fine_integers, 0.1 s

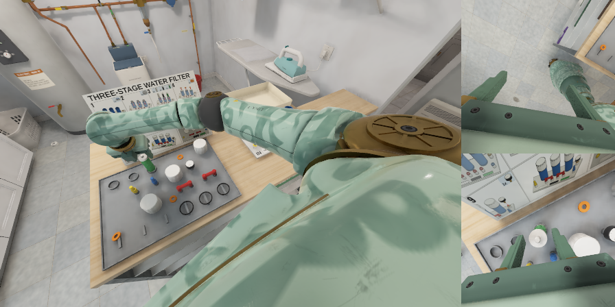R 584 -45 102, 26 -12 -96, -48 -88 -2, 50. L 318 466 334, 0 0 -100, 0 -100 0, 110. Base. Head -43 52. Camera 99 -51 576, 44 -42 -79, -69 -73 0
58407,-4509,10156,29634,-7554,4335,4967,31786,46639,33371,-31415,-12,2,11000,0,0,0,-7565,9142

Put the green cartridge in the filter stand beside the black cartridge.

58391,-4490,9839,29644,-7554,4356,4967,31780,46649,33375,-31418,-13,-3,11000,1,3,0,-7551,9143
